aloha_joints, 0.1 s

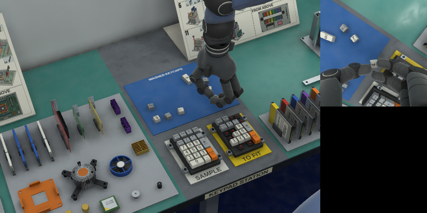R joints 106 19 -112 103 -70 10 -42, 737 4 903, 1 0 -100, -82 -57 -1, 4, tips 0 -16 159, 15 16 162, -15 6 159. Torso joints 655. Camera -237 438 1964, 67 -19 -72, -31 -95 -3
[1.851, 0.323, -1.958, 1.790, -1.230, 0.179, -0.735, 0.03, 0.000, -0.016, 0.159, 0.015, 0.016, 0.162, -0.015, 0.006, 0.159, 0.655]

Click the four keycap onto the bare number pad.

[1.838, 0.337, -1.914, 1.918, -1.257, 0.147, -0.326, 0.00, 0.000, -0.012, 0.157, 0.015, 0.010, 0.159, -0.015, 0.006, 0.159, 0.655]
